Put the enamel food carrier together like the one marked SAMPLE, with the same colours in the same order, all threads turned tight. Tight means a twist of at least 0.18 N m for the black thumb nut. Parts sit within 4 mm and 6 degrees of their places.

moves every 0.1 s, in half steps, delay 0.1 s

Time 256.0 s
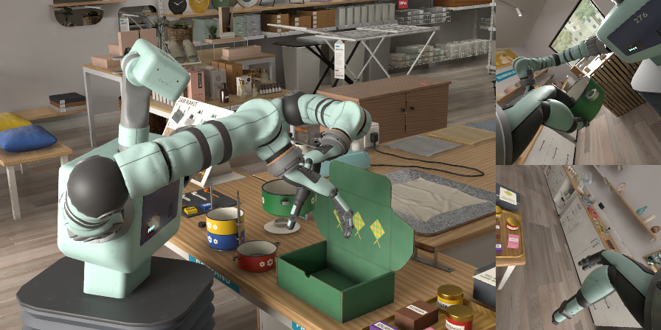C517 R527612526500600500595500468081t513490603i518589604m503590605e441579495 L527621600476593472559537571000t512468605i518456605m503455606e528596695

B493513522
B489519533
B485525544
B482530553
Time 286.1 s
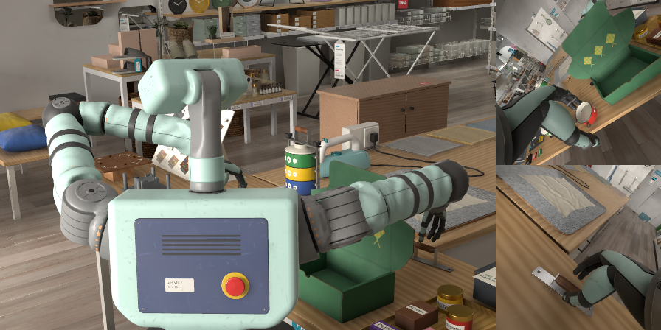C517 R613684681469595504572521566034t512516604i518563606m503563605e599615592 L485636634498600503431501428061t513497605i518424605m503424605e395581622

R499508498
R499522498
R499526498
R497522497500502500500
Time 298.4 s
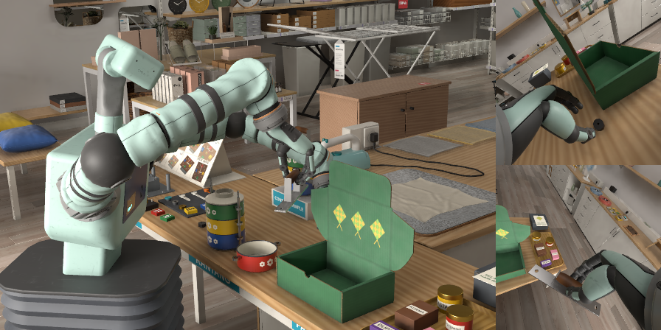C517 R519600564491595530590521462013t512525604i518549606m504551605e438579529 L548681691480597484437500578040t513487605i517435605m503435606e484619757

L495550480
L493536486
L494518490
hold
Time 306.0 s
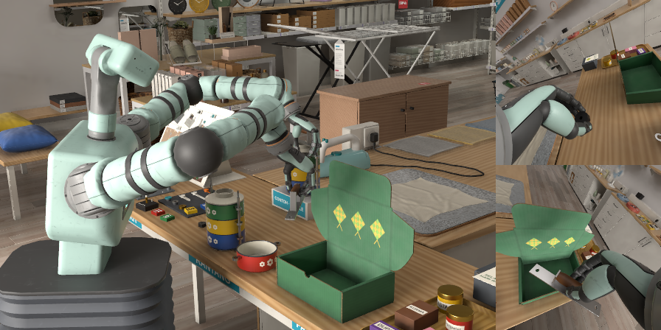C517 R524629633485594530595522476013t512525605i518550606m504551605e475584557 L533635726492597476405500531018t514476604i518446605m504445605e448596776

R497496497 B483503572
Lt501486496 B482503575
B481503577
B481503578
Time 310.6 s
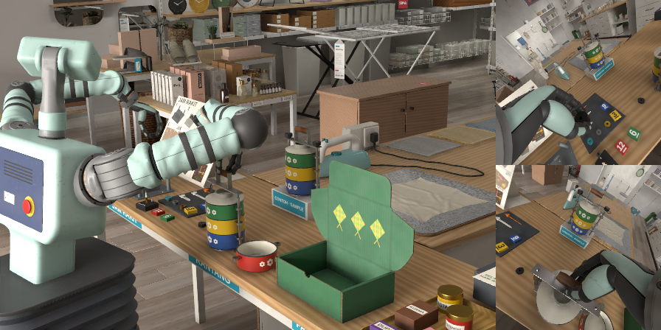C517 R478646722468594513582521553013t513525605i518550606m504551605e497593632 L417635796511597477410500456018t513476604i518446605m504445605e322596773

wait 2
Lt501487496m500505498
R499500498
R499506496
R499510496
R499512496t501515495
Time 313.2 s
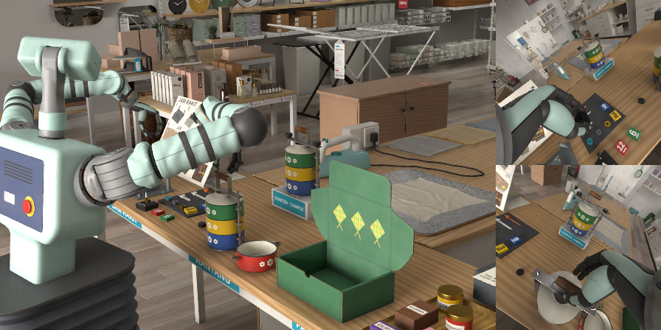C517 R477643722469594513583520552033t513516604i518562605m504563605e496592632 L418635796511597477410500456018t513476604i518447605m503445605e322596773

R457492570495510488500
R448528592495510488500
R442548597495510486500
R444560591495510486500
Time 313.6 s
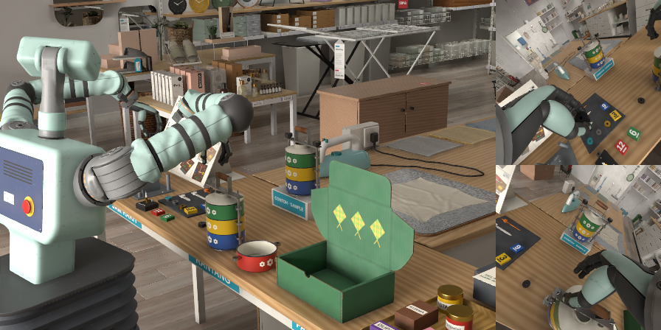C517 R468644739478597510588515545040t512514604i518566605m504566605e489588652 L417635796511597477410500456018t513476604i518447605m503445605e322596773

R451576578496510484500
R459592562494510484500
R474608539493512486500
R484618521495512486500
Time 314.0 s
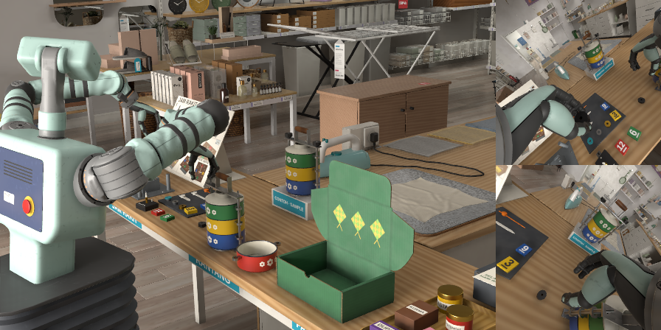C517 R458662756490599505592508537040t512513604i518566605m504566605e473596676 L417635796511597477410500456018t513476604i518447605m503445605e322596773

R494616509495510488500
R498608500494508490500
R499582496496506493500e472566520
R499552496498504493500e481550512
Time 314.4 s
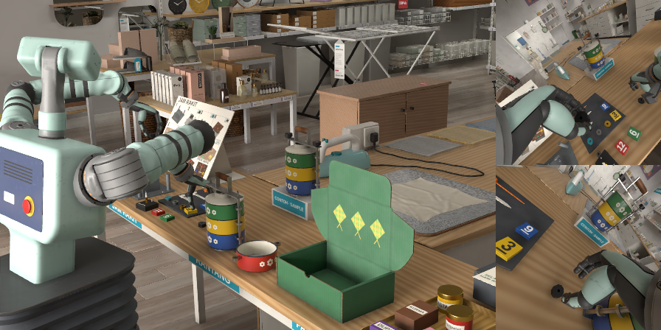C517 R457687758498600500595502530040t512513604i518566605m504566605e463611686 L417635796511597477410500456018t513476604i518447605m503445605e322596773

R499524496e488526505
hold
hold
hold
R499514498
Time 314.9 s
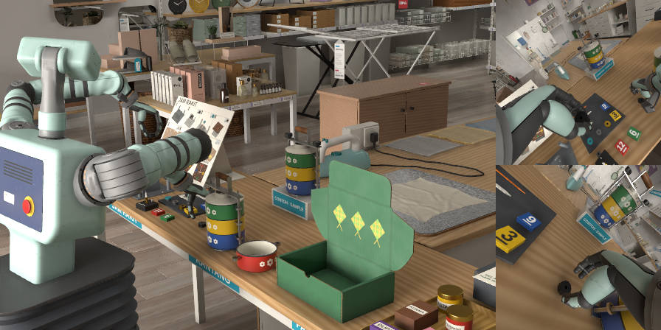C517 R457692758500600500596500529040t512513604i518566605m504566605e461617688 L417635796511597477410500456018t513476604i518447605m503445605e322596773

R499528498502500500500
R499530498
R499524498
R499512496
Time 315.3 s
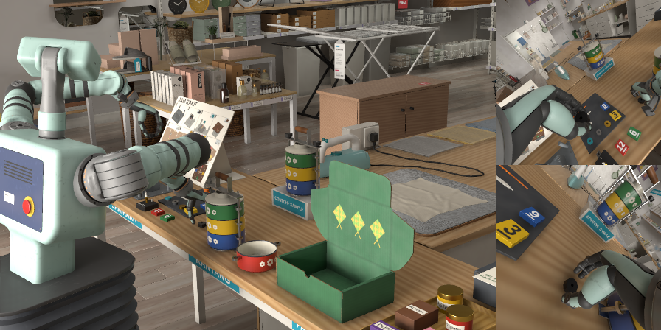C517 R457698758500600500596500529040t512513604i518566605m504566605e460621688 L417635796511597477410500456018t513476604i518447605m503445605e322596773

R499502496
hold
Rt500504500i500497500m500497500
Rt500509500i500492500m500491500
Rt500513500i500488500m500488500
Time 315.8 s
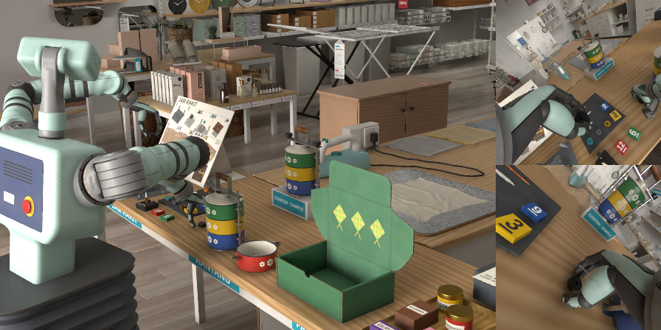C517 R457700758500600500596500529039t513514604i518565605m504565605e459622688 L417635796511597477410500456018t513476604i518447605m503445605e322596773

Ri500489500m500489500
Rt501505499i499497499m500498499
Rt501510497i499496498m500498498
Rt501515495i499494497m500497497
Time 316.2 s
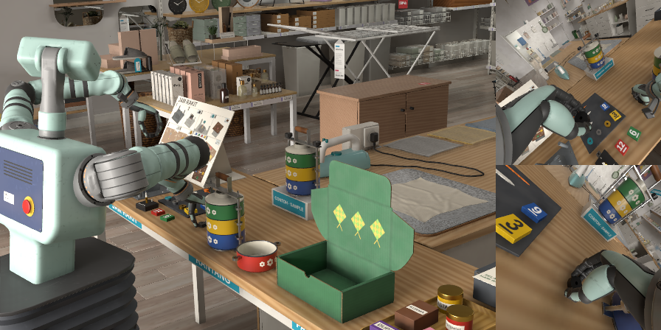C517 R457699758500600500596500529020t513523605i518555605m504556606e459622688 L417635796511597477410500456018t513476604i518447605m503445605e322596773

Rt500509498i500496499m500497499
Ri500495499m500496499
hold
Ri500494499m500495499
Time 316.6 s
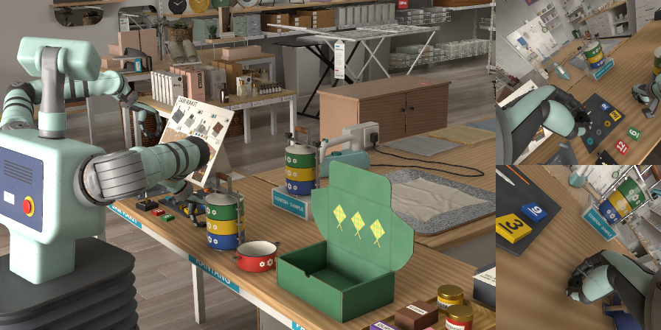C517 R457700758500600500596500529019t512525604i518556605m503557605e459622688 L417635796511597477410500456018t513476604i518447605m503445605e322596773

R500494498
R500482498
R499468496
R499454496
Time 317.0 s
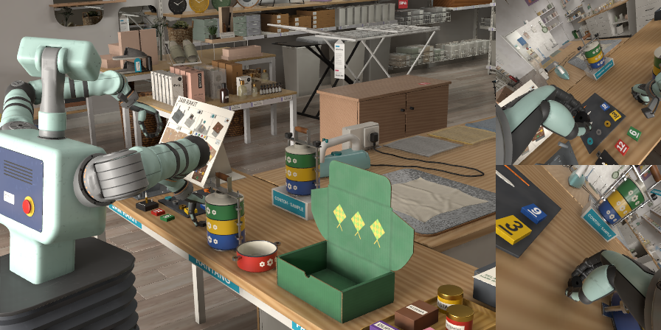C517 R457698758500600500596500529019t512524604i518555605m503556605e460621688 L417635796511597477410500456018t513476604i518447605m503445605e322596773

R501446496
R501456496500498502500
R501470496
R500482498500500500500
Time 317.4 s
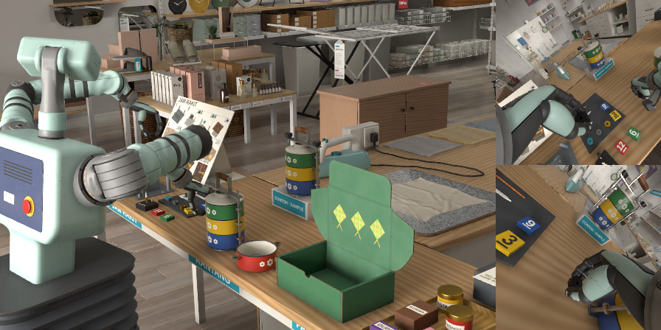C517 R457689758500600500596500530019t512524604i518555605m503556605e462614687 L417635796511597477410500456018t513476604i518447605m503445605e322596773

hold
hold
hold
R499474496500496500500
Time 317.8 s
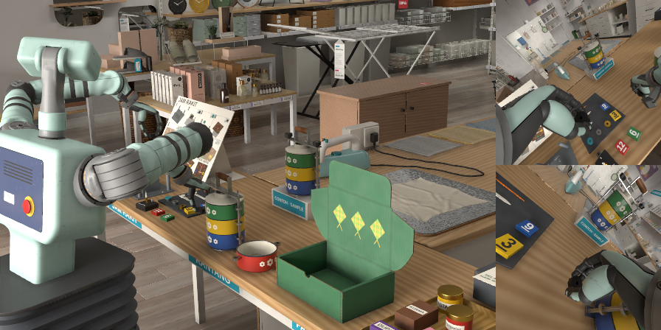C517 R457687758500600500596500530019t512524604i518555605m503556605e462613687 L417635796511597477410500456018t513476604i518447605m503445605e322596773

R499446496500492500500
R501418496500488500500
R501398496500484500500e517442482
R505386489500480500500t501510497e526438470
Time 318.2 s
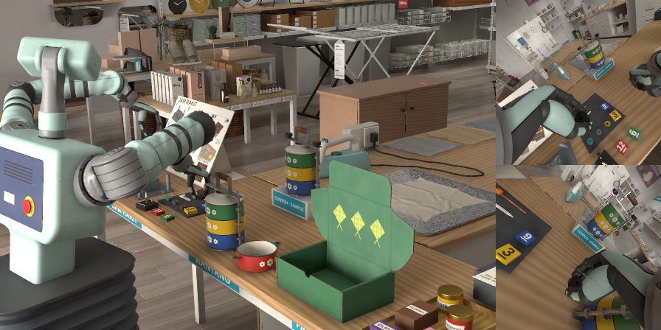C517 R457674758500600500593500537019t512524604i518555605m503556605e464605685 L417635796511597477410500456018t513476604i518447605m503445605e322596773

R512384478500478500500t501512497i499494499
R523392458500478500500t501513496i499493498m500495498
R534404439500478500500t501513496
R545424423500478500500t501514496i500491498m501493498
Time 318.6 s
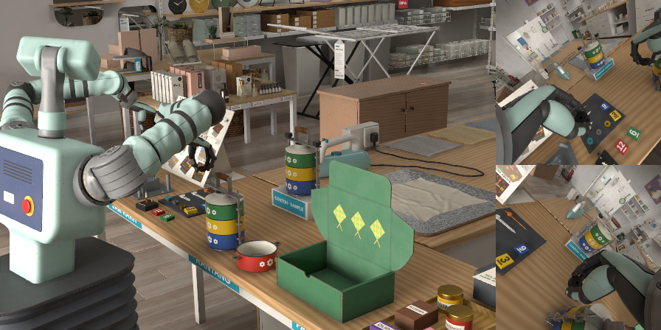C517 R461650751500600501586499552018t512525604i518555605m503556605e472589675 L417635796511597477410500456018t513476604i518447605m503445605e322596773

R550442410498478501500
R556454401498480501500
R557460399500482500500
R557464399498480500500
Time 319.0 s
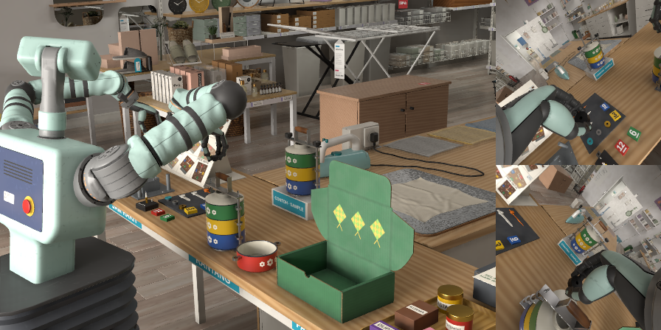C517 R472638732500600501576499565018t512525604i518554605m504556605e485580652 L417635796511597477410500456018t513476604i518447605m503445605e322596773

R557472399498480500500
R555502405498476500500
R548536417498474501500
R530562446498478501500
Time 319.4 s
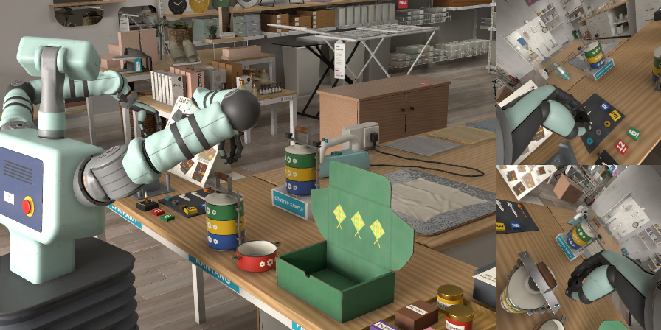C517 R484636711500600501563499577017t512525604i518554605m504556605e493581625 L417635796511597477410500456018t513476604i518447605m503445605e322596773

R512574476500486500500
R503562495500492500500t501512497i499494498m500494498
R498542500t501510497i499495498m500495498
R499520498
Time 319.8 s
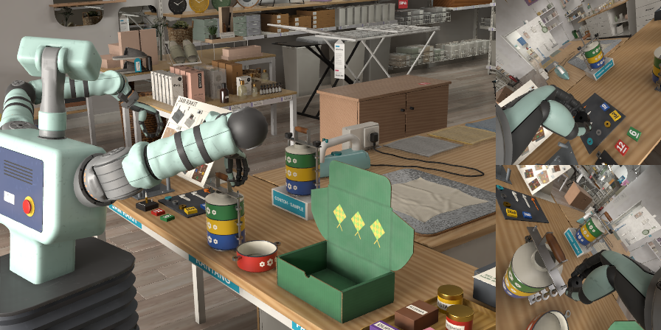C517 R487650706500600501555500583018t512524604i518554605m504556605e496589616 L418635796511597477410500456018t513476604i518447605m503445605e322596773

R499504496
hold
hold
hold
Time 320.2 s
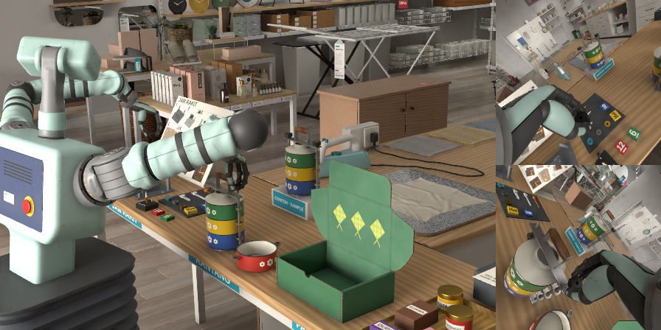C517 R487652706500600501555500583018t512524604i518554605m504556605e496590617 L417635796511597477410500456018t513476604i518447605m503445605e322596773

hold
R498498500
R498496501
R498496500
hold
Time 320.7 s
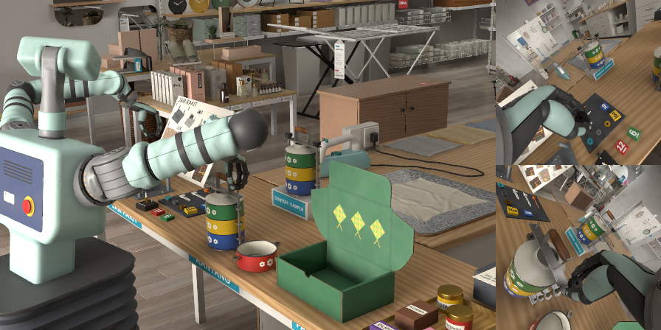C517 R487652707500600501555500583018t512524604i518554605m504556605e496590617 L418635796511597477410500456018t513476604i518447605m503445605e322596773

hold
R499500498
R498504500
R498506500
R499506498
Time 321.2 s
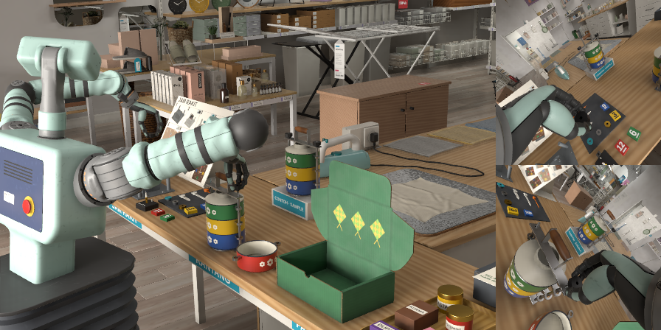C517 R487653707500600501555500583018t512524604i518554605m504556605e497590618 L417635796511597477410500456018t513476604i518447605m503445605e322596773

R499506498
R499508498t502512497 Lt500487497m501506498
Rt502513496i499493498m500494498
Rt502510498i499495499m500495499
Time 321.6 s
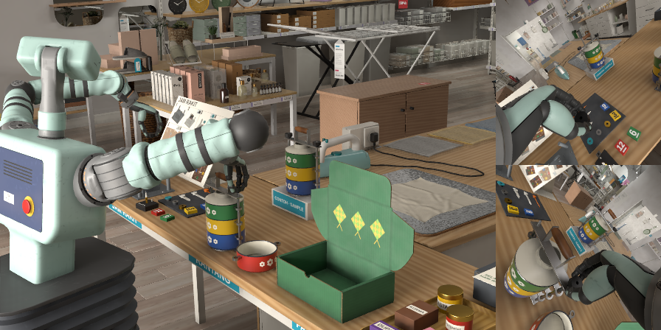C517 R487654707500600501555500583018t512524604i518554605m504556605e497591618 L417635796511597477410500456018t513476604i518447605m504445605e322596773

hold
hold
Rt501510497i500494498 Lt502486496m500505498
R499498498
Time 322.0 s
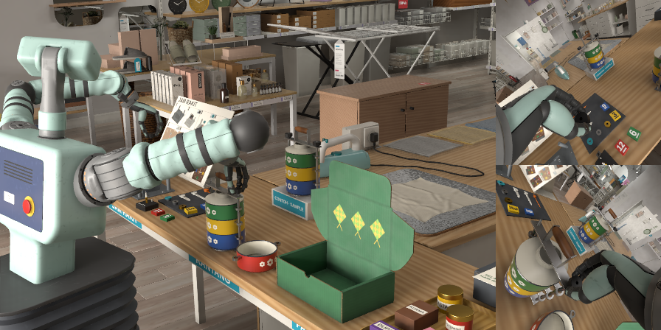C517 R487655707500600501555500583018t513525604i517555605m503556606e497591618 L418635796511597477410500456018t512477605i518448605m504446605e322596773

R499502498
R499506498
R499506498
R499506498t500507498i500496499m500496498
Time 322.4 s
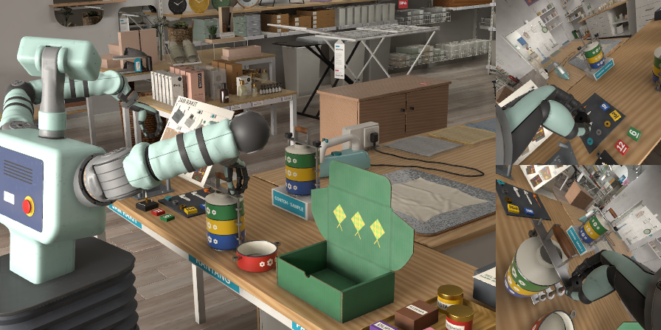C517 R487656707500600501555500583018t513525604i518555605m503556606e497592618 L418635796511597477410500456018t512477605i518447605m504446605e322596773

Rt500502500i500499500m500499500 Lt503486496
Rt500499500i500501500m500501500
Rt500498500i500502500m500501500
Rt500498500i500502500m500502500
